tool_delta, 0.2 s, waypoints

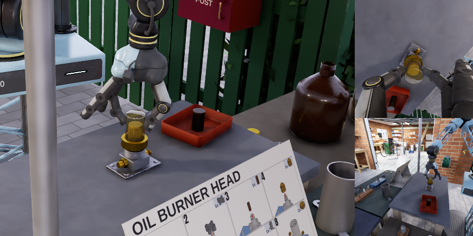R -54 564 1144, -4 100 2, -96 -5 28, 37, tips 0 -31 175, 30 108 170, 0 29 177, -30 95 176. Camera 688, 3 44 90, 100 -7 0

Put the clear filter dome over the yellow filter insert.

R500499510500500500485t500524492i500500500m500465486r500500500
